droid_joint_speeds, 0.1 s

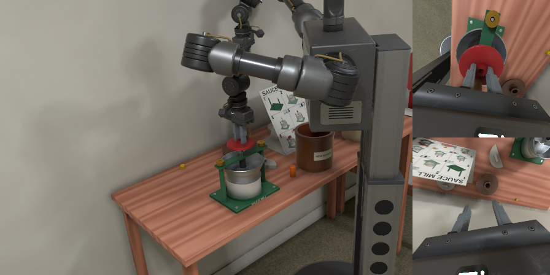R joints 146 53 -122 138 -76 32 11, 358 -340 1201, 0 0 -100, 36 93 1, 48. L joints 107 -2 -107 121 -67 5 76, 366 14 1032, 0 0 -100, 71 -70 0, 24. Torso joints 822. Base. Camera 218 1382 1707, 17 -89 -43, -98 -14 -11

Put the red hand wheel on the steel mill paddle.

[0.00, 0.00, 0.00, 0.00, 0.00, 0.00, -0.01, 0.56, -0.06, -0.03, -0.04, -0.03, 0.00, -0.06, -0.01, 1.00, 0.000, 0.000, 0.000, 0.00]
